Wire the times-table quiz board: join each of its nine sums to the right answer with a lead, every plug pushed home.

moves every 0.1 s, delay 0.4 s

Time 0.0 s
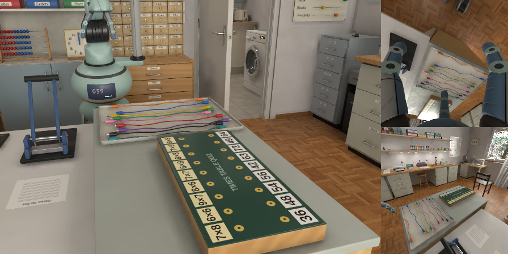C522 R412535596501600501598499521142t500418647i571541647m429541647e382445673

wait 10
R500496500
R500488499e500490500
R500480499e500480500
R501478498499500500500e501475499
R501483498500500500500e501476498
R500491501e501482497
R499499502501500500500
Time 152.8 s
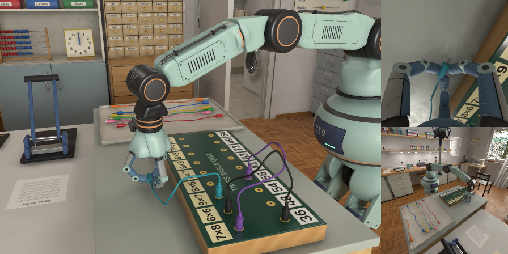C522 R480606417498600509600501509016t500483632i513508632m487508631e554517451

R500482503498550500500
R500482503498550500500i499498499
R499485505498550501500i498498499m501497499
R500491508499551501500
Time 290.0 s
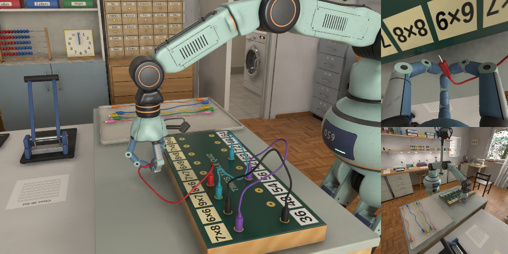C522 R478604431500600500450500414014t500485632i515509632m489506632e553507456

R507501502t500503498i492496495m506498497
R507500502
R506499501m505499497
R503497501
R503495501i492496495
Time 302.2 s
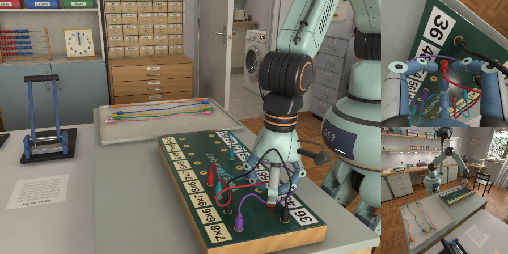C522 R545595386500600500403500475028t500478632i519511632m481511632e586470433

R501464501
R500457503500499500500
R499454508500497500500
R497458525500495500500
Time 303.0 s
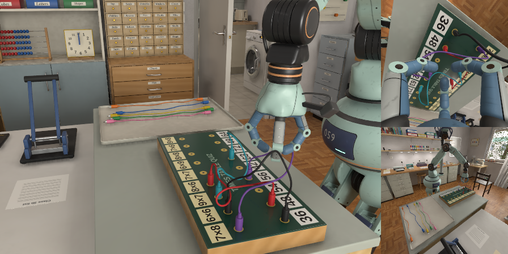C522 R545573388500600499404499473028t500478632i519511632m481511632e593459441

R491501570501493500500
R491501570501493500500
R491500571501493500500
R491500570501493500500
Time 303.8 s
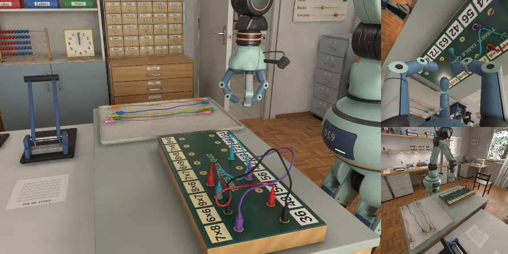C522 R537564446500600499413499451028t500478632i519511632m481511632e599444469

R490501570501493500500
R490501571501493500500
R490500570501493500500
R490500572502493500500
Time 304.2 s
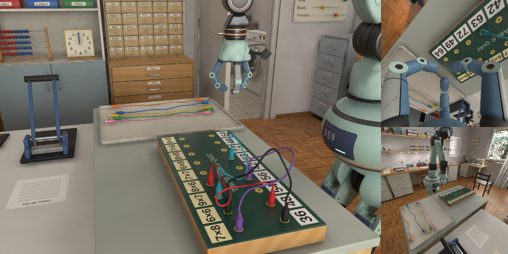C522 R533564476500600499419499442028t500478632i519511632m481511632e599443479

R490501572502493500500
R490505571501493500500
R490511568501493500500
R491522558501494500500
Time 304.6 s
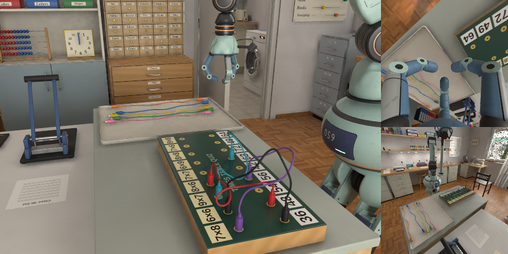C522 R528564507500600498425499434028t500478632i519511632m481511632e595445489

R493533548501496500500
R494542536
R495548526
R497548518
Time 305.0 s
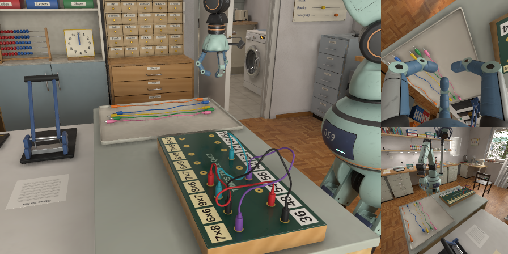C522 R524567536500600499433499426028t500478632i519511632m481511632e588451503

R497543513
R498532509
R499521506
R500510503
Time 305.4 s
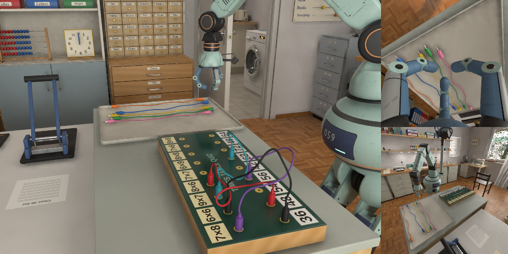C522 R522585551500600499435499424028t500478632i519511632m481511632e579463514

hold
hold
hold
R495507499501504497500
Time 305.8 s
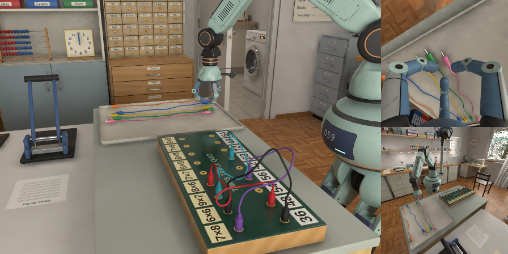C522 R522597554500600499435500424028t500478632i519511632m481511632e573472520

R491515499502507494500
R491519499502506494500
R495518500502503495500
R498515500502501497500
R500511500
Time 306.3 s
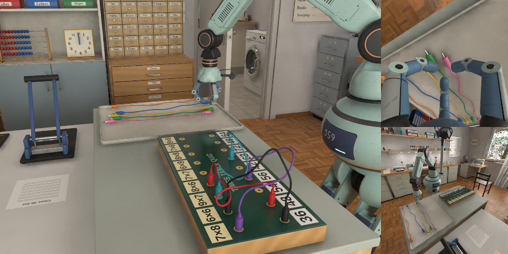C522 R521599554502600500433501426028t500478632i519511632m481511632e572474520

R500506500
hold
hold
R501500498
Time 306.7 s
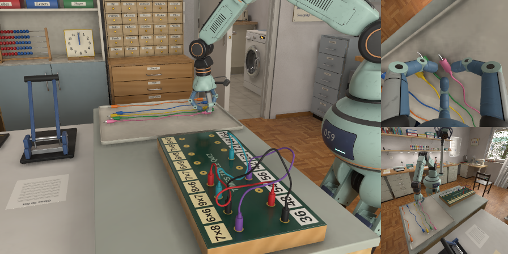C522 R519606554509600502429508430028t500478632i519511632m481511632e566482520

R501501496
R501503495
R501503495
R501502494
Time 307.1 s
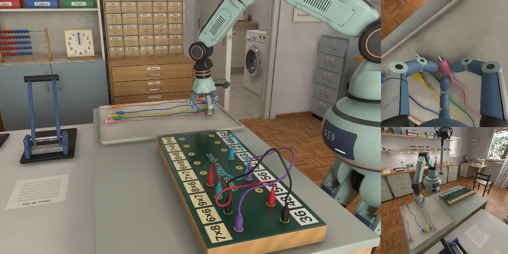C522 R519608554509600503429509430028t500478632i519511632m481511632e566483520

R501501495
R501501497
hold
Rm501500500
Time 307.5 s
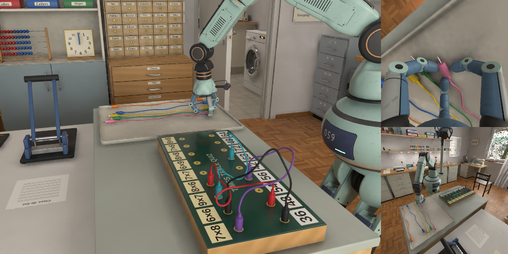C522 R519609552509600503429509430028t500478632i519511632m481511632e566483519

hold
Rt500505500i496498500m504498500
hold
Ri496498500m504498500
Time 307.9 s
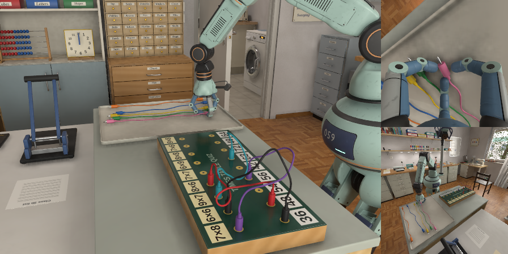C522 R520609551509600503429509430028t500478632i519511632m481511632e565483519

Rt500504500i496498500m504498500
Ri496498500m504498500
Rt500499500i500501500m501499500
Rt500500499i498499498m502499498
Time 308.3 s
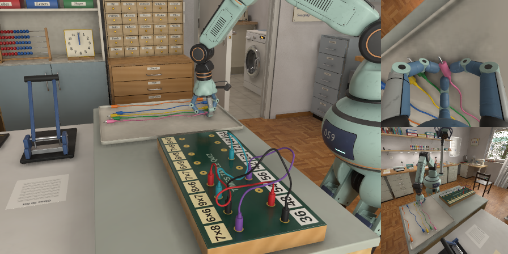C522 R520609551509600503429509430021t500482632i516509632m484510632e565483519

Rt500501498i496498497m503499497
Rt500502499m503498498
R500498500
R500496500
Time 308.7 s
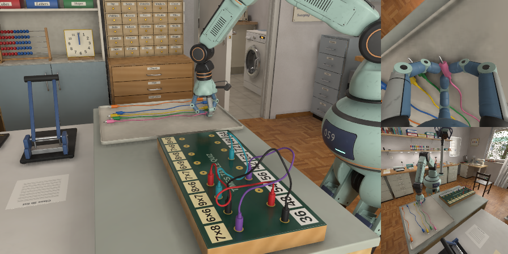C522 R520609551509600503429509430017t500484633i515509633m486508633e565483519

R500493500m503500499
R501490500
R501485500499500502500
R500481500498500505500
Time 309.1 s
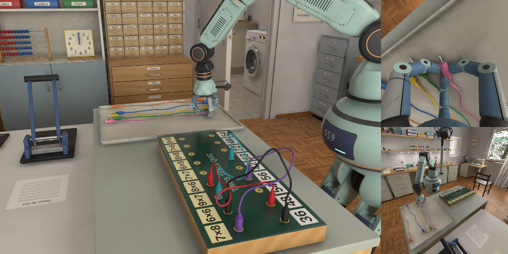C522 R520609551509600503429509430016t500484632i514508632m487507631e566483519

R501479500498501506500
R501480500499501506500
R500487500499500504500
hold
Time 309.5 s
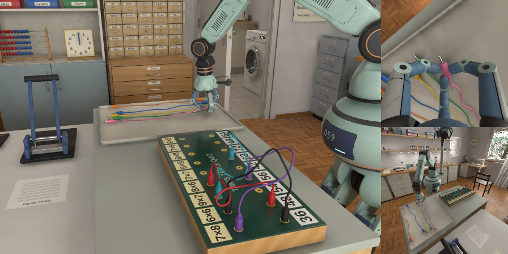C522 R520603551507600502429506430016t500484632i514508632m487507632e567479518

hold
Rt500502499
hold
R500499499
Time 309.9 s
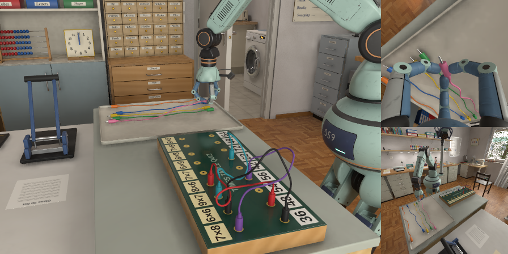C522 R520597551500600500428500430016t500484632i514508632m487507632e572472517

R495494497
R490488495500499500500
R481478490
R473467485500498500500
R465457481500498500500
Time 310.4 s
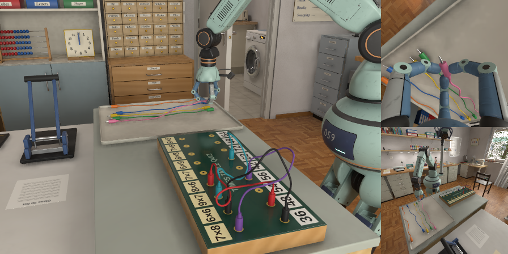C522 R519596550500600500428500430015t500484632i514508632m487507632e572472517

R460452479500497500500
R457449478500497500500
R457448477500498500500
R457448477500498500500
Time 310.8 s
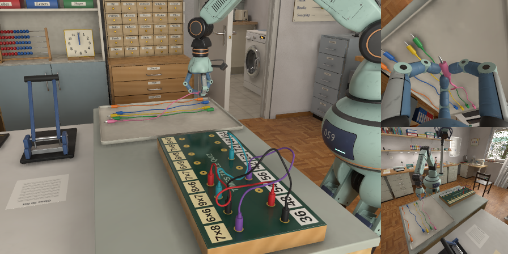C522 R510585545500600500430500429015t500484632i514508632m487507632e572470513

R457450477500497501500
R457449475501497505500
R459451471502497510500
R465458460502497513500
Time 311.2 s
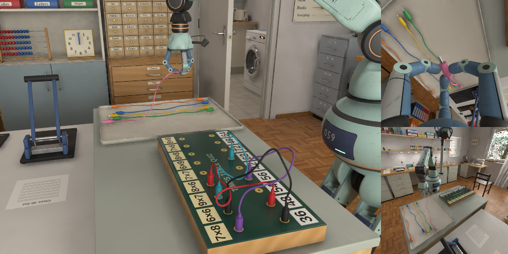C522 R491562535500600500433501426015t500484632i514508632m487507632e570470507

R472466448502497512500
R480477438500496508500
R488487433498496504500
R495494431498497501500
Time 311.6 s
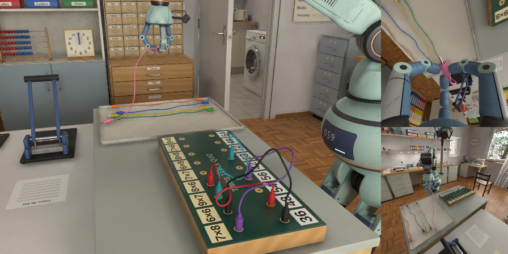C522 R473541523491600502436496423015t500484632i514508632m487507632e564476502

R502496431498497499500
R507498432498497497500
R511499434498497496500
R513500435499497496500
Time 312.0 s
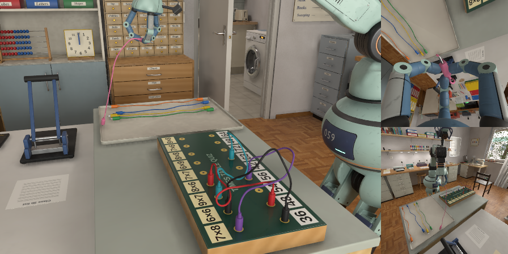C522 R466532495481598502441490420015t500484632i514508632m487507632e565472490

R515500436499497496500
R516500436
R516500436498498499500
R516500436498497500500m503500499
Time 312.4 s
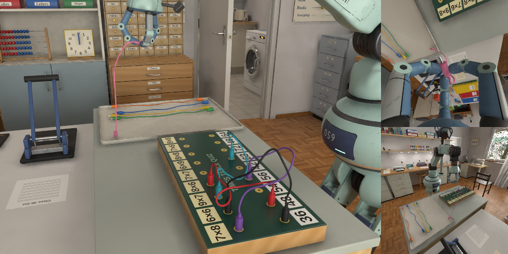C522 R470531465485599499444491418015t500484632i514508632m487507632e566471477

R516502436498497500500
R515512440498497500500
R513525449499497499500
R508544468501498496500
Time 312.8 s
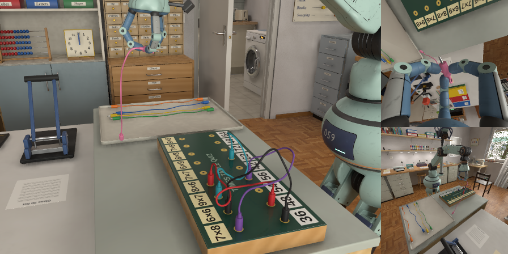C522 R477531437488599497447491416015t500484632i514508632m487507632e568471465

R502559488502500494500
R498566499502500493500
R498567501502500493500
R500567500
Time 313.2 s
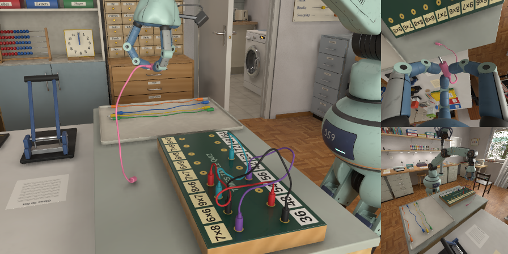C522 R484539413490599496450492414015t500484632i514508632m487507632e570474454

R500566500501500499500
R500561501
R500555500
R500546500
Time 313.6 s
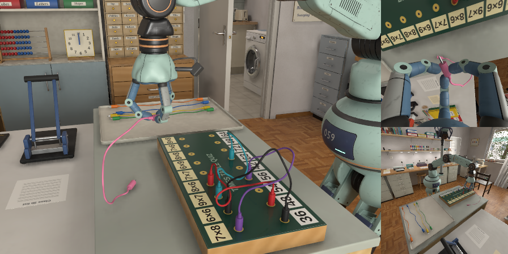C522 R484568412500600500450500414015t500484632i514508632m487507632e563488449

R500536500
R500527500
R500520500
R500510500
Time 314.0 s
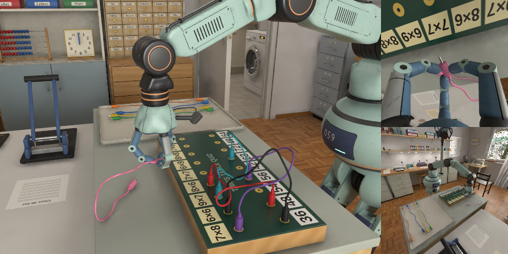C522 R484591412500600501450501414015t500484632i514508632m487507632e559500447

hold
hold
hold
hold
